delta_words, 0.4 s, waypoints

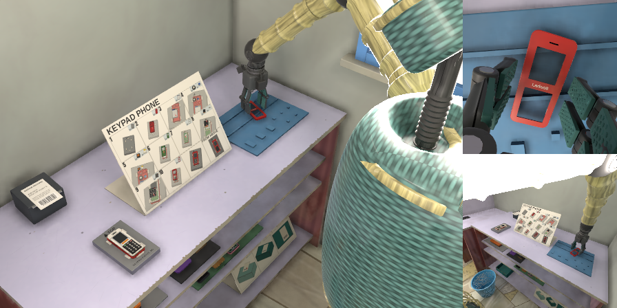R 97 1216 1708, -1 100 1, 87 0 50, 60. Camera 1264, 1 65 76, 100 -1 0

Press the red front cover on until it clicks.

R down 11
